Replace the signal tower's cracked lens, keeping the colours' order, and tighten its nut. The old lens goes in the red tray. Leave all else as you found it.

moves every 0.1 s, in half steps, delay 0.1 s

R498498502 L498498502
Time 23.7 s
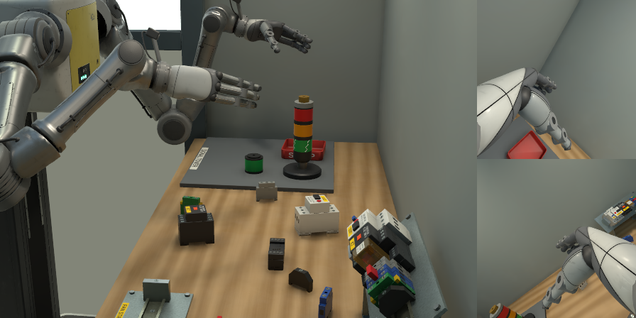C519 R497584617564536568573497432104t509490633i525612635m507613635r489613631e389608550 L539583750561540431425500434104t509510633i525388635m507387635r489387631e452643759

hold
B500501500
B500502500
B499503500
B499505500
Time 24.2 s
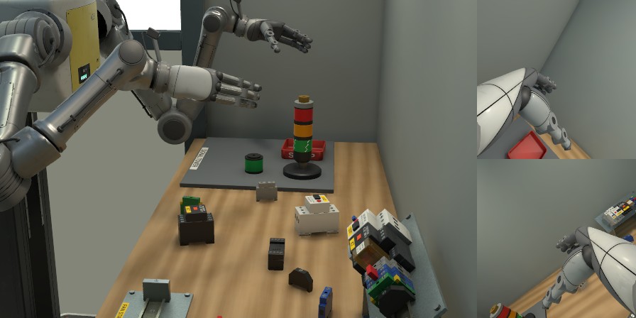C519 R497584618564536568573497432104t509490633i525612635m507613635r489613631e389608550 L539583750561540431425500434104t509510633i525388635m507387635r489387631e452643759

B499506501
B500506501
B499507500
B499508500
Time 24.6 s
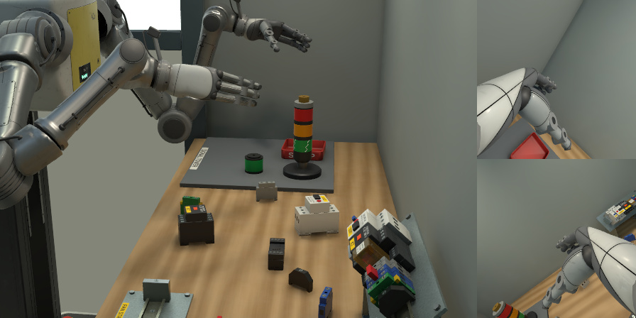C519 R497584621564536568573497432104t509490633i525612635m507613635r489613631e389608552 L539583753561540431425500434104t509510633i525388635m507387635r489387631e452643762

B499508501
B499509501
B499510500
B499510500
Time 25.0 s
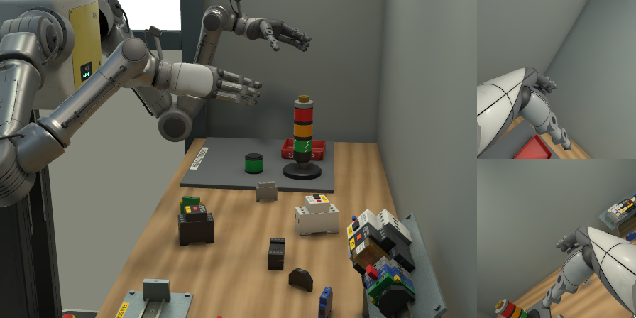C519 R498584624564536568574497432104t509490633i525612635m507613635r489613631e390608556 L538583757561540431425500433104t509510633i525388635m507387635r489387631e452643766

B499510501
B498510501
B498510500
B499510500
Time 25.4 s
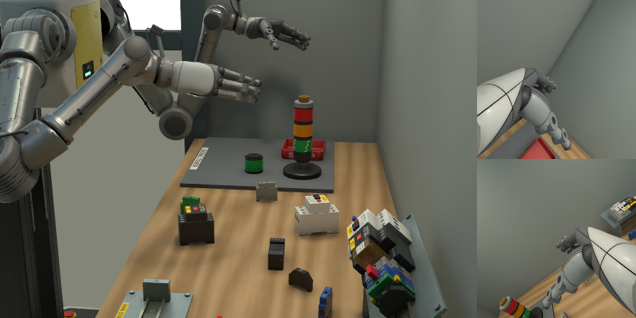C519 R498584629564536568574497432104t509490633i525612635m507613635r489613631e390608561 L539583762561540431425500433104t509510633i525388635m507387635r489387631e452643770

B499510501
B499510501
B499510501
B499509500
